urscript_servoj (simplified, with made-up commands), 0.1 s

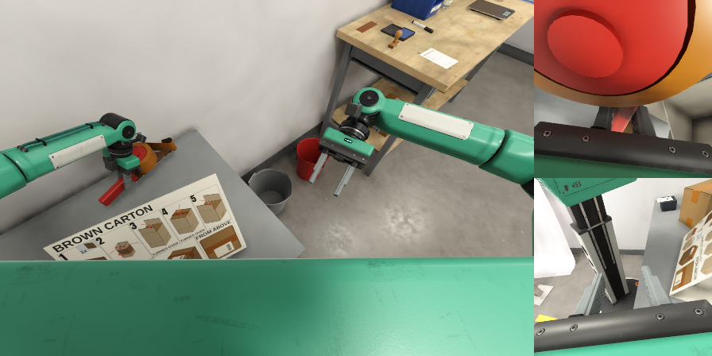R joints 63 49 -79 107 140 -89 -94, 378 -134 343, -79 50 -36, 53 85 0, 50. L joints 58 54 -83 78 73 -97 -4, 517 488 113, -42 24 -87, -50 -87 0, 22. Torso joints 771. Base. Head 0 58. Camera 125 1 787, 52 -1 -85, -1 -100 0
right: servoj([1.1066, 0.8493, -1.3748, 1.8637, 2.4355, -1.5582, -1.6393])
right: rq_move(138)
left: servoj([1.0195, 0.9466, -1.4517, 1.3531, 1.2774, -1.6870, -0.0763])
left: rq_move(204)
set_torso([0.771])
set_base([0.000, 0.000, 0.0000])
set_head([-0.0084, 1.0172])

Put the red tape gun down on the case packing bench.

right: servoj([1.1057, 0.8498, -1.3751, 1.8628, 2.4352, -1.5590, -1.6412])
left: servoj([0.9769, 0.9206, -1.4823, 1.2581, 1.2200, -1.6246, -0.1940])
left: rq_move(255)
set_base([0.000, 0.000, 0.0001])
